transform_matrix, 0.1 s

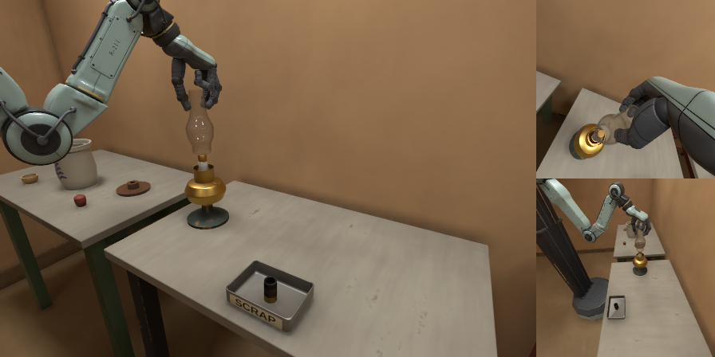R 618 24 351, 0 -1 -100, 100 0 0, 36, tips 20 28 148, 31 83 150, 8 84 150, -13 51 68. Camera 212 -694 463, 63 68 -38, 73 -68 -1
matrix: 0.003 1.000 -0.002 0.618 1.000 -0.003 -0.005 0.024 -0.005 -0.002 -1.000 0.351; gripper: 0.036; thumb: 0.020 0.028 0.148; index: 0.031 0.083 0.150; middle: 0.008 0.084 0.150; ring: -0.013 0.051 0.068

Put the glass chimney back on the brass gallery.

matrix: 0.003 1.000 0.002 0.618 1.000 -0.003 -0.007 0.025 -0.007 0.002 -1.000 0.338; gripper: 0.021; thumb: 0.021 0.046 0.144; index: 0.030 0.074 0.148; middle: 0.008 0.077 0.148
